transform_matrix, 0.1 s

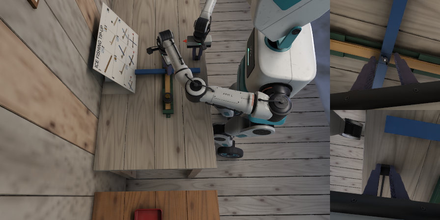R 364 -179 15, 0 0 -100, 99 17 0, 21. L 521 -54 46, 0 0 -100, 53 -85 0, 46. Base. Camera 389 613 1074, 10 -37 -92, -99 -16 -4
right matrix: -0.168 0.986 0.001 0.364 0.986 0.168 -0.001 -0.179 -0.001 0.001 -1.000 0.015; gripper: 0.021
left matrix: 0.847 0.531 -0.001 0.521 0.531 -0.847 0.001 -0.054 0.000 -0.001 -1.000 0.046; gripper: 0.046
base: 0.000 0.000 0.000

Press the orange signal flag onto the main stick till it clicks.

right gripper: 0.000
